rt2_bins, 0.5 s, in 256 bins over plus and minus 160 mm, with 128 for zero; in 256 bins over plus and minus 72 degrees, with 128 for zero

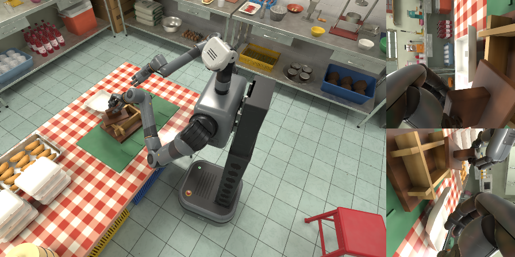R 643 -192 940, 67 -17 -73, 24 97 0, 34, tips 17 22 123, 26 72 125, 6 72 125, -13 41 67. L 642 77 949, 45 54 -71, -77 64 0, 16, tips 17 -30 123, 25 -62 124, 6 -62 124, -14 -42 57. Base. Camera -90 713 1920, 21 -57 -80, -93 -38 2

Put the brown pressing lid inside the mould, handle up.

0 128 128 128 128 128 128 167 128 128 128 128 128 128 128 128 128 128 128 128 116 93 115 129 128 162 252 128 128 128 128 128 128 128 128 128 128 128 128 128 128 128
